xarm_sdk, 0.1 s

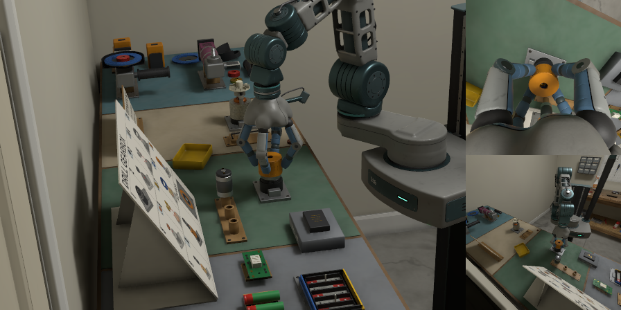R 409 -97 82, 0 0 -100, 71 70 0, 49, tips 0 -33 156, 34 0 157, 0 35 157, -34 0 157. Base. Camera 1201 1320 838, -40 -82 -41, -88 46 -6
arm.set_servo_cartesian([409.4, -96.5, 81.6, 179.8, -0.2, 134.8])
arm.set_gripper_position(260)
arm.move_thumb(0.0, -33.0, 156.5)
arm.move_index(33.9, 0.0, 156.9)
arm.move_middle(0.0, 35.1, 156.8)
arm.move_ring(-34.1, 0.0, 157.0)
base.move(0.0, 0.0, 0.0)

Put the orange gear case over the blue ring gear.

arm.set_servo_cartesian([409.4, -96.5, 75.5, 179.7, -0.1, 134.8])
arm.set_gripper_position(181)
arm.move_thumb(0.0, -24.0, 153.5)
arm.move_index(17.7, 0.0, 150.6)
arm.move_middle(0.0, 19.1, 151.2)
arm.move_ring(-17.0, 0.0, 150.6)
